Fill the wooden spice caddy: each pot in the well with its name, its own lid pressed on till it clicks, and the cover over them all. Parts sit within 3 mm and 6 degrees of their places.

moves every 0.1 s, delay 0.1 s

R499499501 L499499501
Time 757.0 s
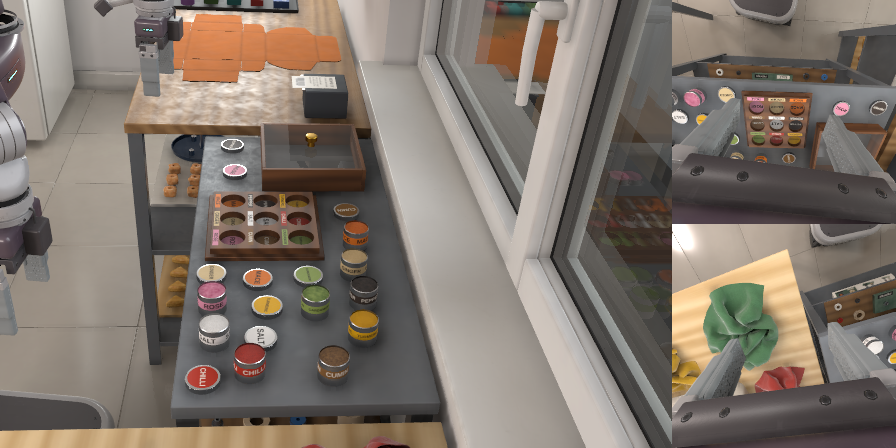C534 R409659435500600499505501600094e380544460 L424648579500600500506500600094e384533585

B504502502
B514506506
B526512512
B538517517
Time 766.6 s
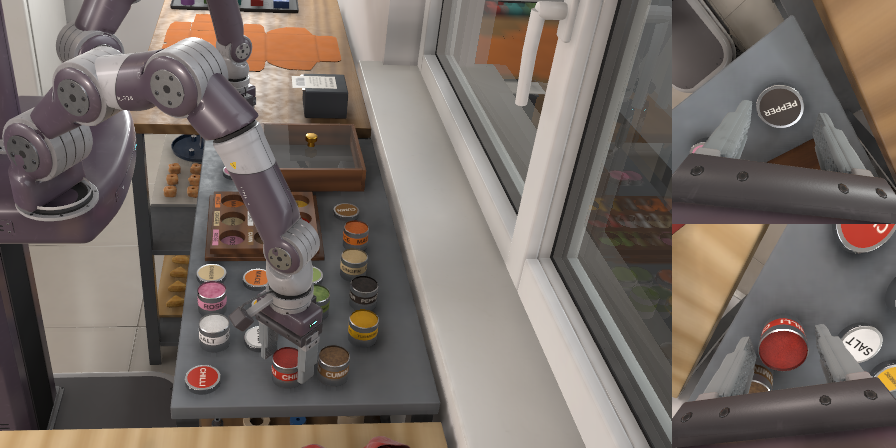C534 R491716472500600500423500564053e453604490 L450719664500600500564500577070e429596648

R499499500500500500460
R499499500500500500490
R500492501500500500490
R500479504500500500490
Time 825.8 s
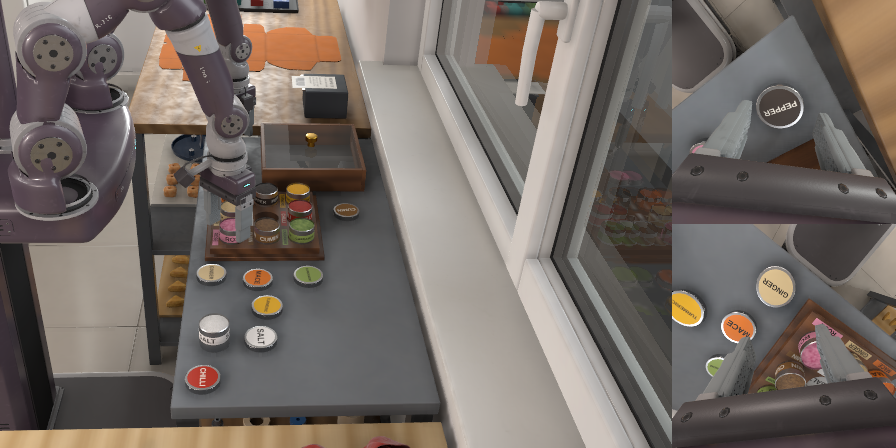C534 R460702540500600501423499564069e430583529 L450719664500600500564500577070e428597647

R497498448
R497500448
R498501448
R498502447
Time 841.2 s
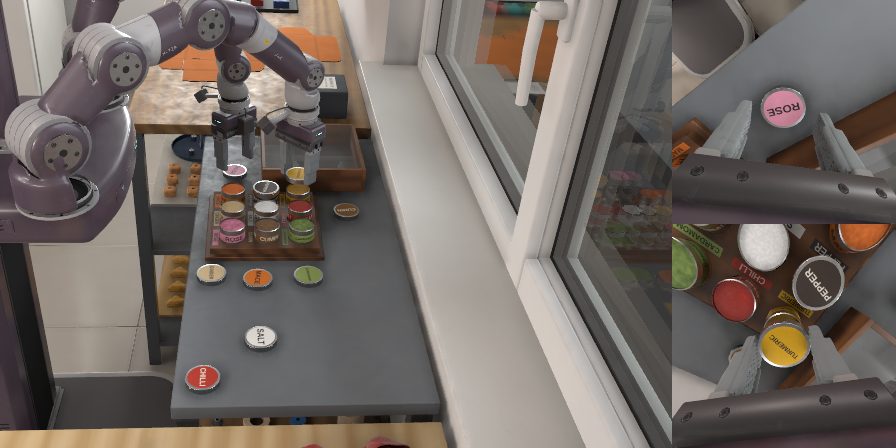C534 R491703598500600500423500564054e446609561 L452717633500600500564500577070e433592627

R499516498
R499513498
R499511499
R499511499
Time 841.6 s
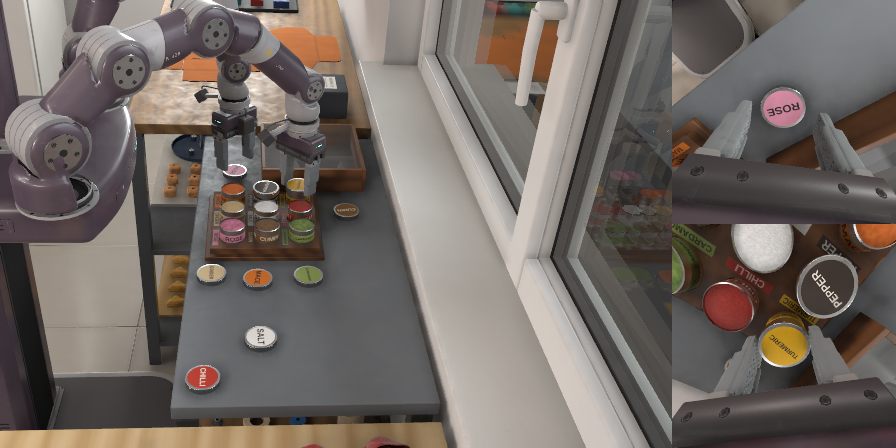C534 R491709598500600500423500564055e447612562 L452717633500600500564500577070e433592627

R499512498
R499511499
hold
hold
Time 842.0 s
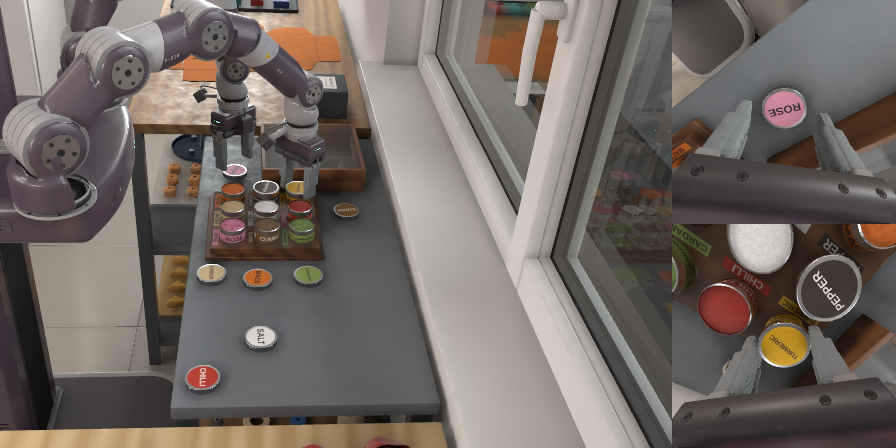C534 R491710598501600500423500564055e448613562 L452717632500600500564500577070e433592627

R499507498
R499503498
R499502498
hold
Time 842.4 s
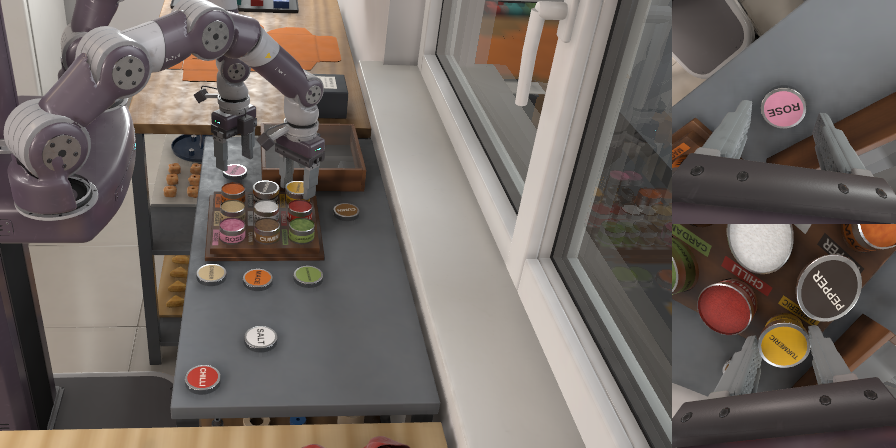C534 R491710598500600500423500564054e448613562 L452717633500600500564500577070e433592627

hold
R499499499500500500500
hold
hold
hold
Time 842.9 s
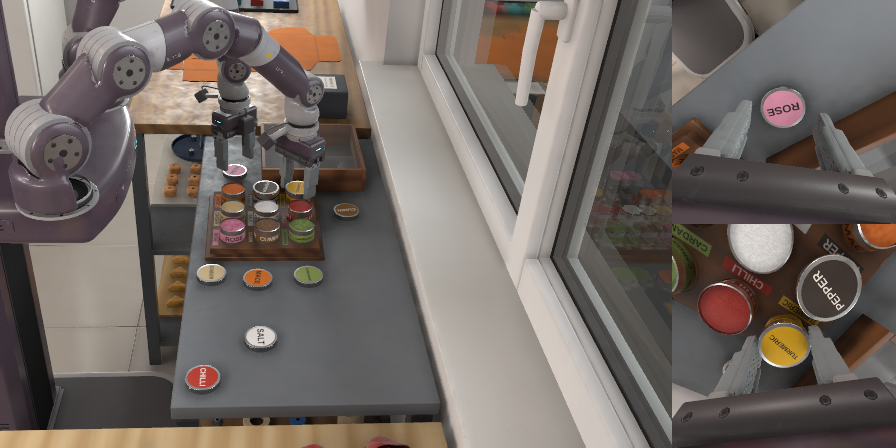C534 R491710598500600500423500564054e447613562 L452717633500600500564500577070e433592627

R499499499500500500516
hold
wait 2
R499498499
R500489498
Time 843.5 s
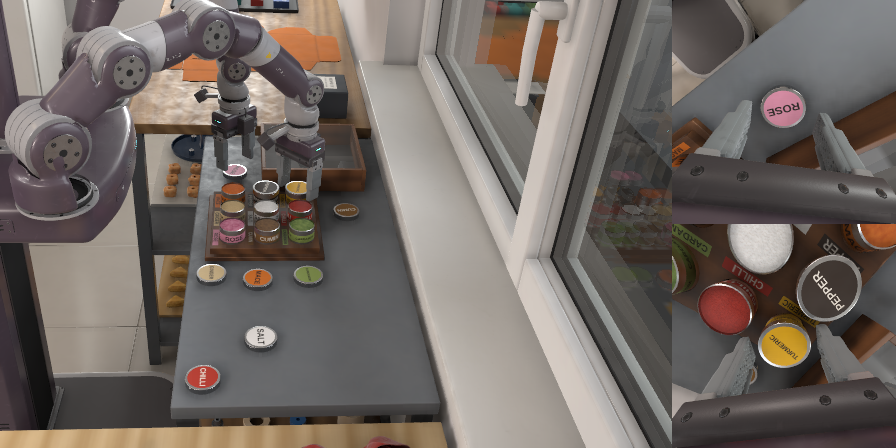C534 R491710598500600500423500564070e447613562 L452717633500600500564500577070e433592627

R500478496
R501477480
R503483460
R505491448
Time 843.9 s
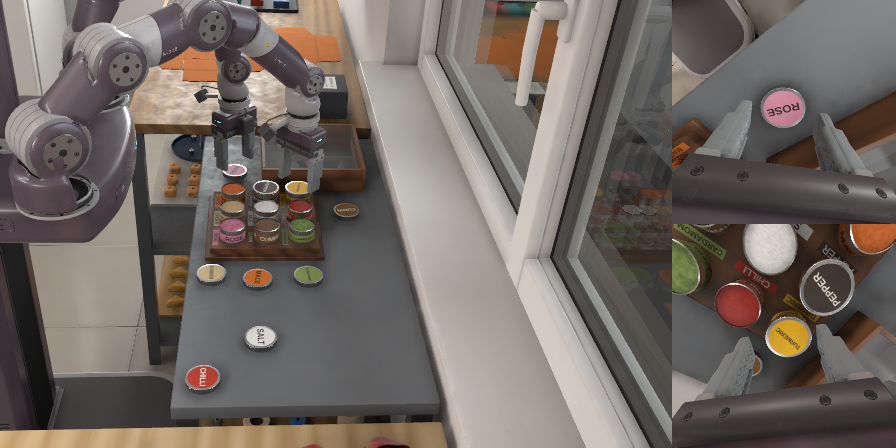C534 R492703592500600500423500564070e446605556 L452717633500600500564500577070e433592627

R505496445
R505499446
R504501446
R504505445
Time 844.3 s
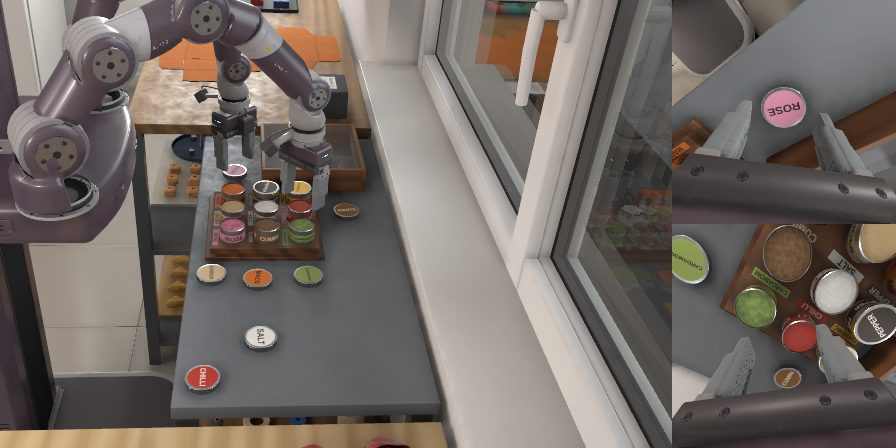C534 R495701569500600501423500564070e448599543 L452717633500600500564500577070e433592627

R504508447
R504513447
R504519450
R503524462
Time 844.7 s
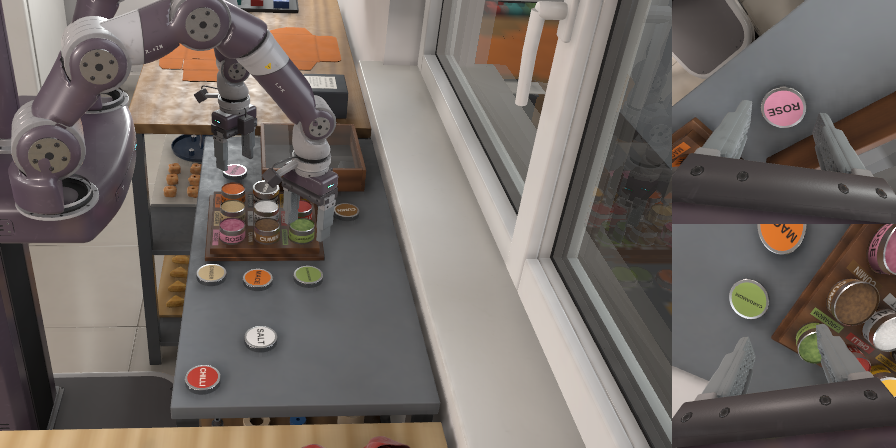C534 R497706546500600501423499564070e452600532 L452717633500600500564500577070e433592627

R502526477
R500518489
R499508496
hold
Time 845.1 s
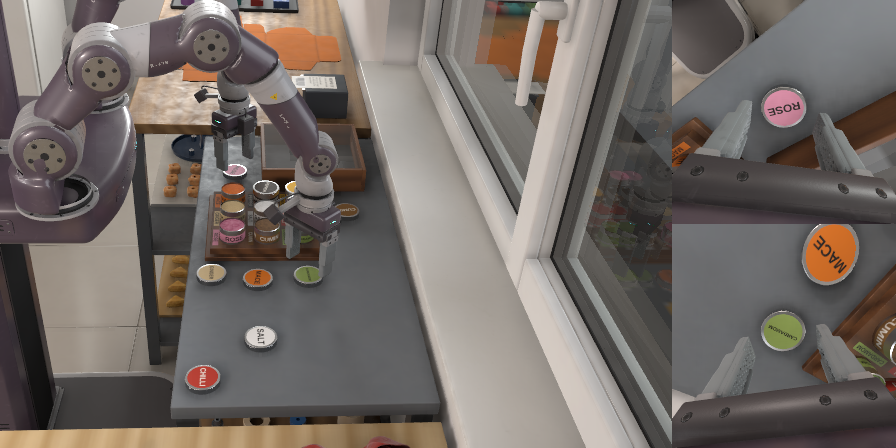C534 R499715538499600500423499564070e455604529 L453717632500600500564500577070e433592627

R499499499500500499500
hold
hold
hold
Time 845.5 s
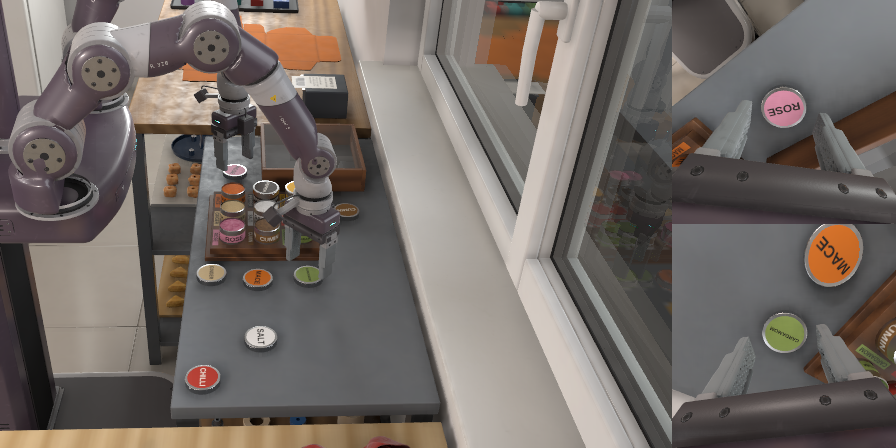C534 R499715537500600500423500564070e455604529 L452717632500600500564500577070e433592627

hold
R499500500
R498500501
hold
R499499500
hold
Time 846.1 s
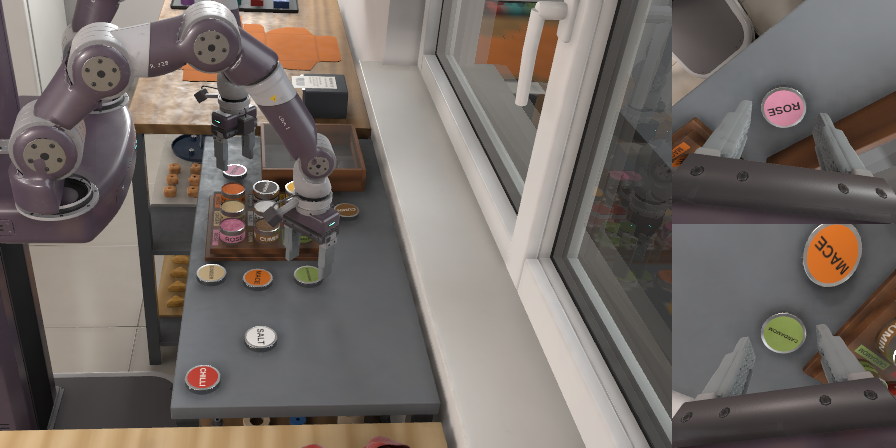C534 R498715538500600500423500564070e455604530 L452717633500600500564500577070e433592627

hold
R499508499
R500516499
R500516500
R500511500
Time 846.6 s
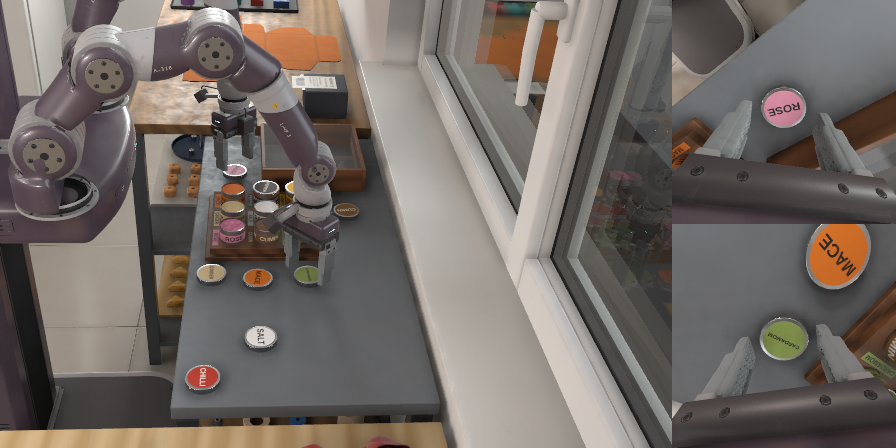C534 R499720538500600500423500564070e457608530 L452717632500600500564500577070e433592627

R498506500
hold
hold
hold
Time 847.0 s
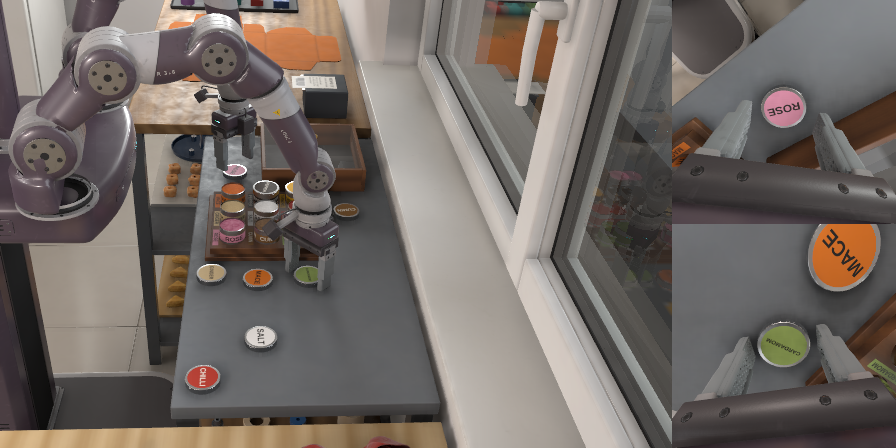C534 R498722538500600500423500564070e458609530 L452717633500600500564500577070e433592627

R500499499500500500460
R500499499500500500460
R499499500500500500460
R499499500500500500490
R499492502500500500490
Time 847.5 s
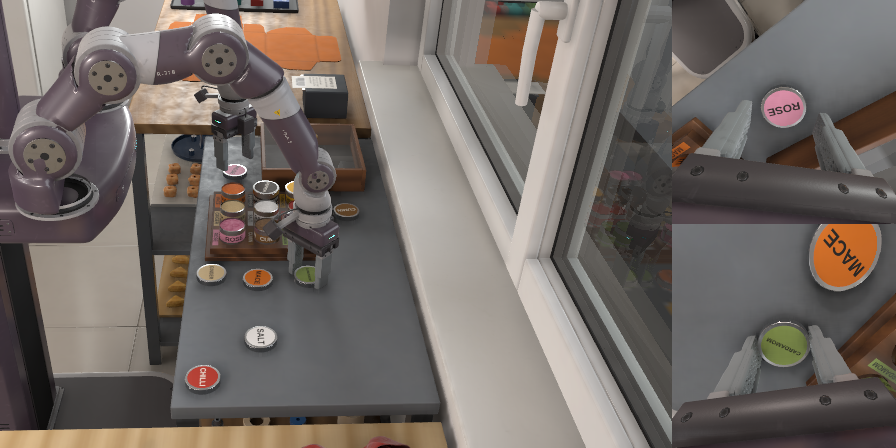C534 R499722538500600500423500564055e458609530 L452717632500600500564500577070e433592627

R499479505500500500490
R497468514
R495462526
R494464536
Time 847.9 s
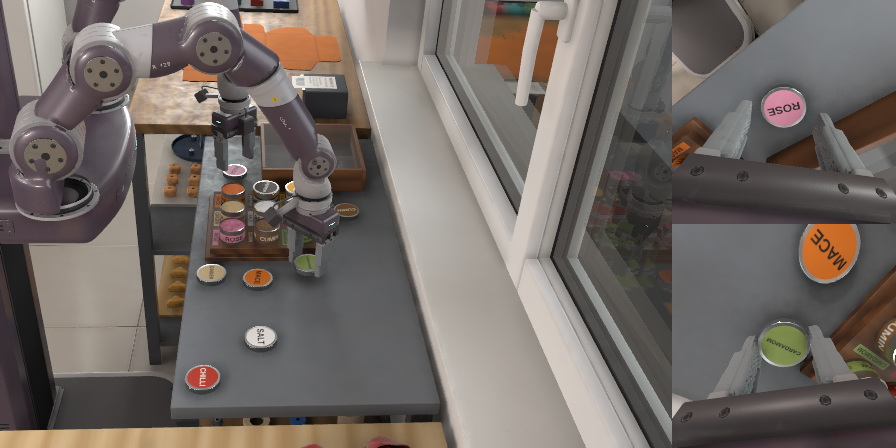C534 R498712542500600500423500564055e453601533 L452717632500600500564500577070e433592627

R494470542
R494480542
R495492536
R496499525
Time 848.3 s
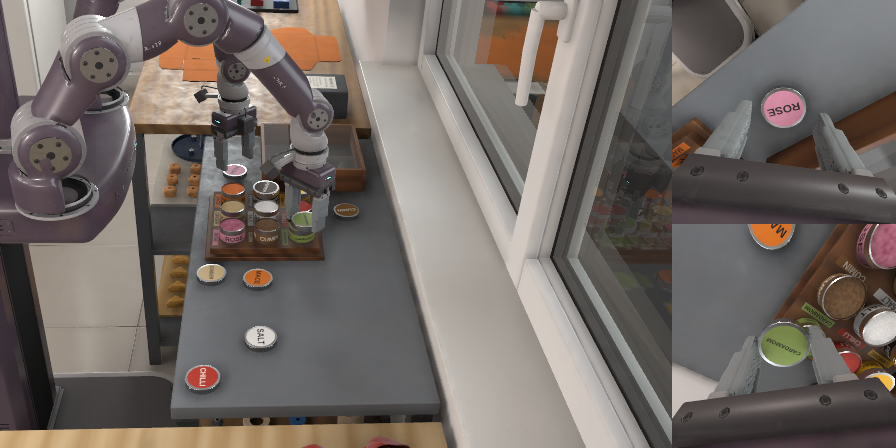C534 R495702559500600499423501564055e448598541 L452717633500600500564500577070e433592627

R498500512
hold
hold
hold
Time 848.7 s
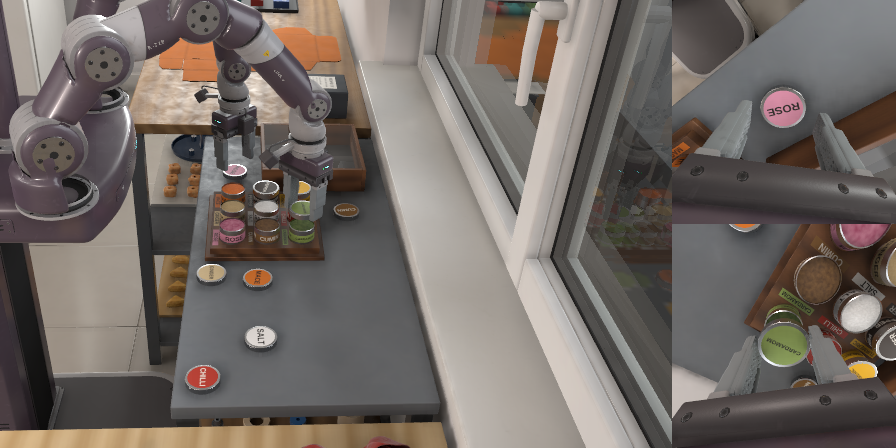C534 R495702564500600500423500564055e448598543 L452717633500600500564500577070e433592627

hold
R498508498 L499508500
R497516498 L498515500
R499516499 L499515500
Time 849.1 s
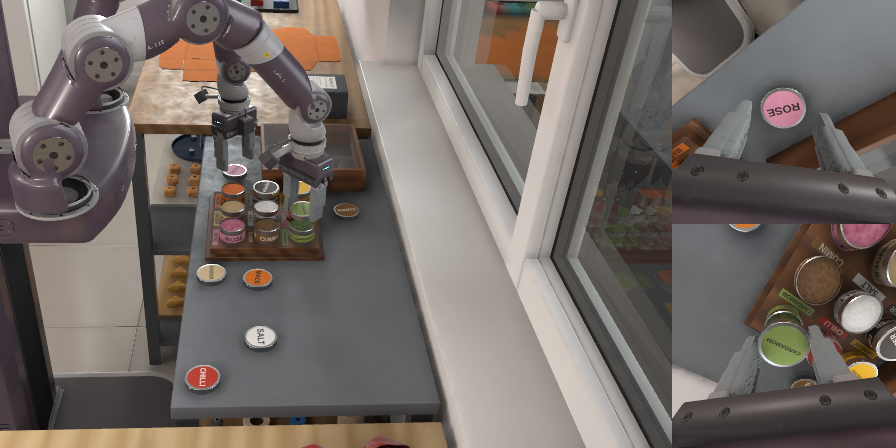C534 R494704564500600500423500564055e449600543 L452719633500600500564500577070e435595628

R499512499 L499511500
R499511499 L499505499
R499511499 L499501499
R499510499
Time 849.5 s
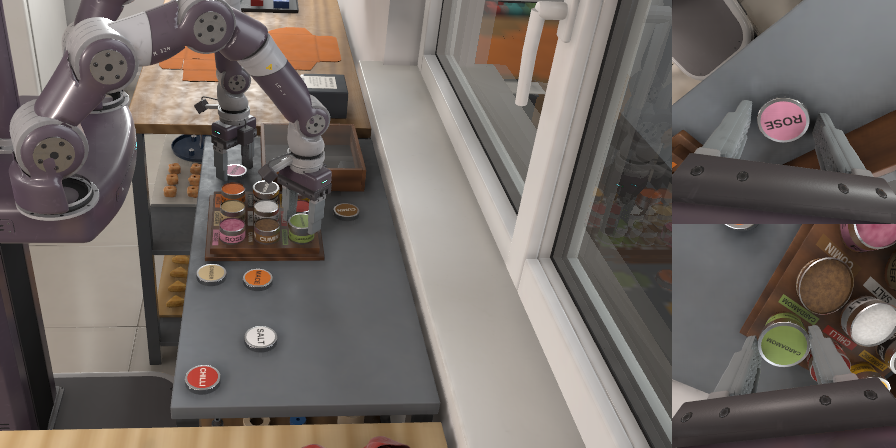C534 R494710564500600500423500564055e451603544 L452723633500600500564500577070e437598628

R499510499
R499511499
R498510499
R498506499
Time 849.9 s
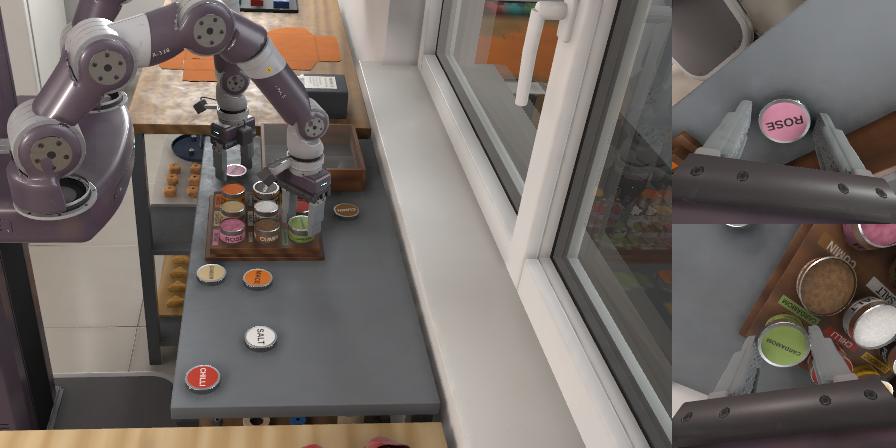C534 R494711564501600500423500564055e451604544 L452723633500600500564500577070e437598628

R498502499
R498501499
hold
hold
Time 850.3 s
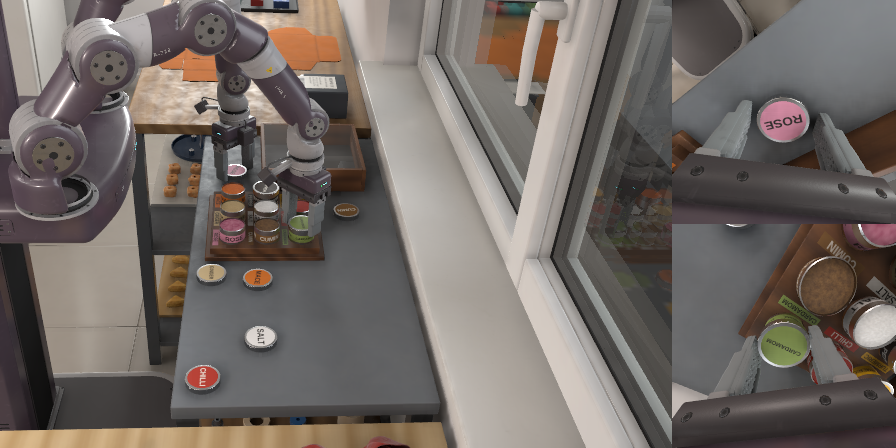C534 R494711564500600500423500564055e451603544 L452724633500600500564500577070e437598628

R499499499500500500500
hold
hold
hold
R499499500500500500516 L499499499500500500460
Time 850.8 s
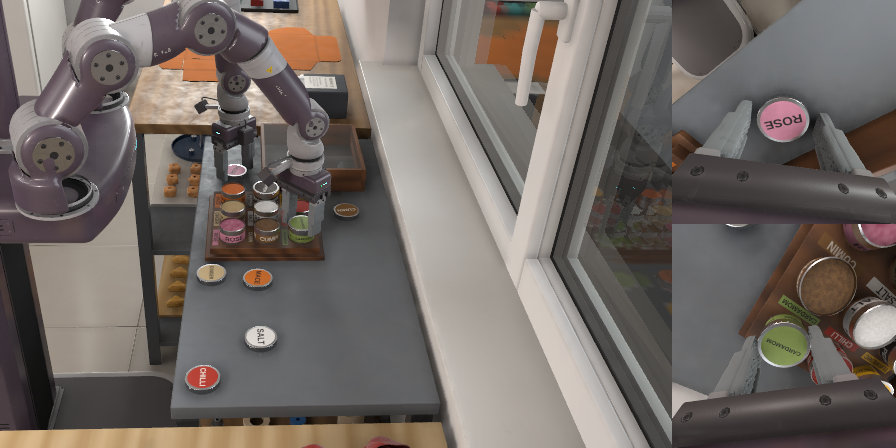C534 R494711564500600500423500564055e451603544 L452723633500600500564500577070e437598628

L499499499500500500460
L499499499500500500460
R499499499 L499499500500500500490
R499495498 L499495497500500500490
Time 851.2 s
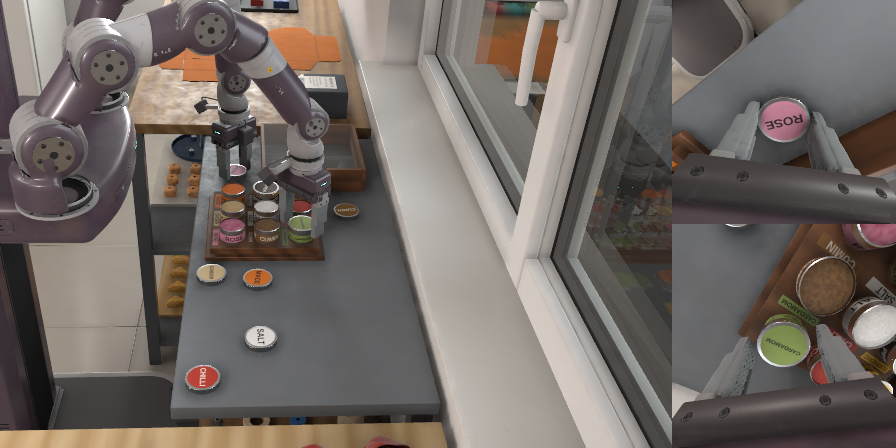C534 R494710564500600500423500564071e451603544 L452723633500600500564500577054e437598628

R498485495 L500485491500500500490
R496478486 L500476481
R492480469 L501473468
R489487456 L502473458
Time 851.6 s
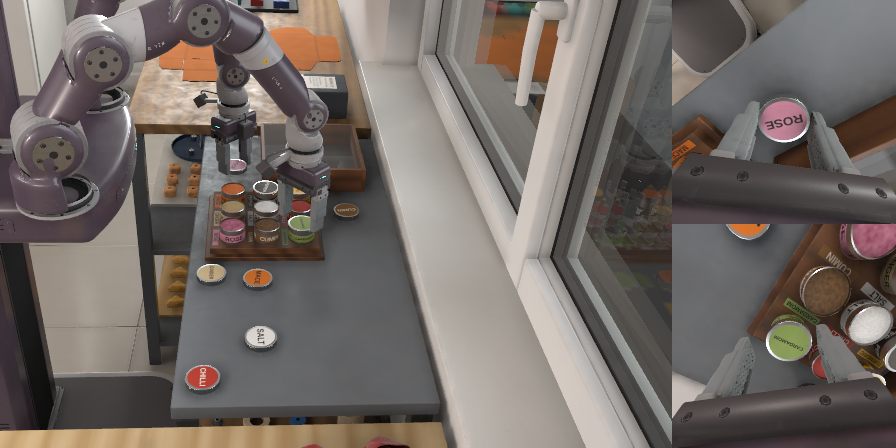C534 R493703557501600500423500564071e447597539 L453715625500600500564500577054e432590621

R488494450 L502476452
R488500450 L503480451
R488503451 L503484450
R488506450 L503486450
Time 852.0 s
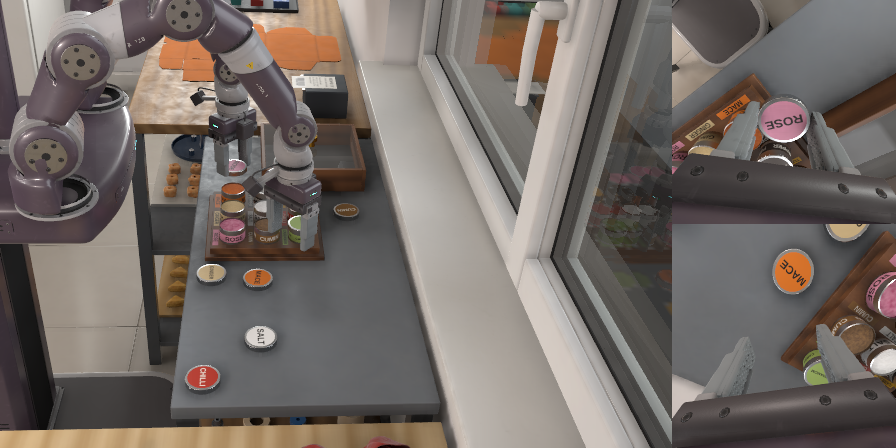C534 R488703536500600501423500564071e445592527 L455706605500600501564499577054e427584607

R488507450 L502487449
R487509450 L502488448
R488510451 L502490448
R488512452 L502493448
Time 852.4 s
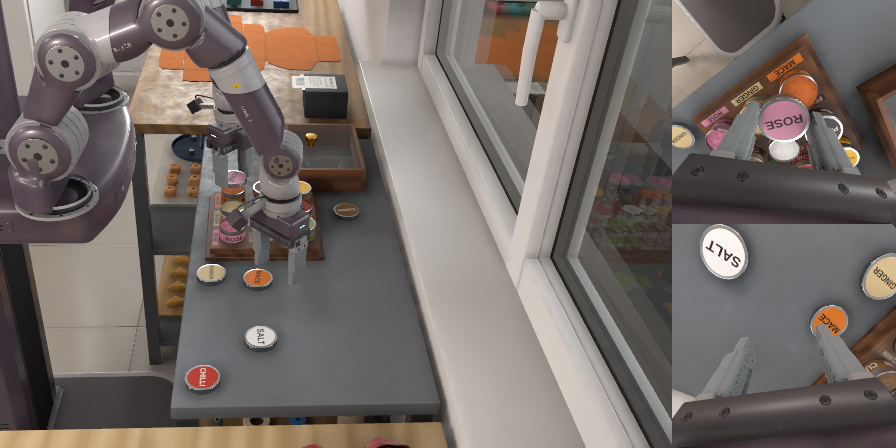C534 R484707515500600501423499564071e445592516 L456701583500600501564499577054e424583596

R488513452 L503496448
R488514455 L503500452
R490515464 L502506462
R494513476 L501510475
